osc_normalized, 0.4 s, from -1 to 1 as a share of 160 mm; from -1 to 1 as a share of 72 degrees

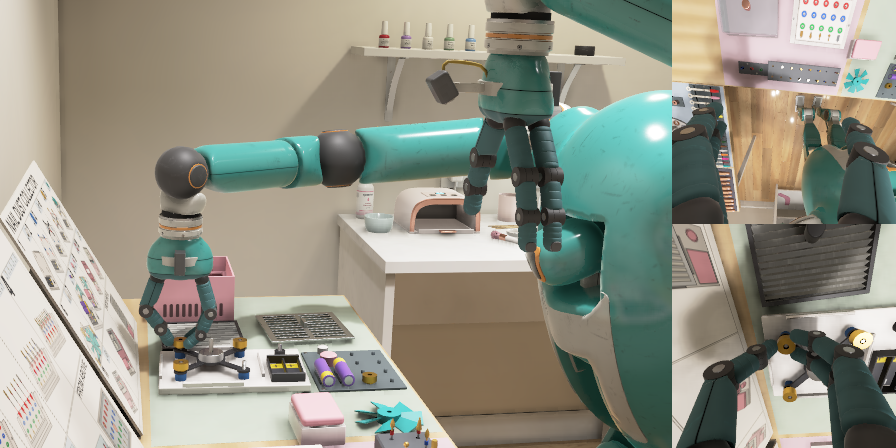R 634 -193 44, 1 0 -100, -99 10 -1, 12, tips 0 -15 145, 12 14 146, -12 14 146. L 383 302 318, 0 0 -100, 0 -100 0, 126, tips 0 75 145, 12 -74 147, -12 -74 147. Base. Camera 746 1070 481, -25 -95 -21, -97 25 4

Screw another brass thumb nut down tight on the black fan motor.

[-0.002, -0.007, 0.002, -0.002, -0.004, -0.628, 1.00, 0.000, 0.035, -0.018, 0.000, -0.023, -0.010, 0.000, -0.021, -0.011, 0.000, 0.000, 0.000, 0.000, 0.000, 0.000, -1.00, 0.000, 0.000, 0.000, 0.000, 0.000, 0.000, 0.000, 0.000, 0.000, 0.000, 0.000, 0.000]
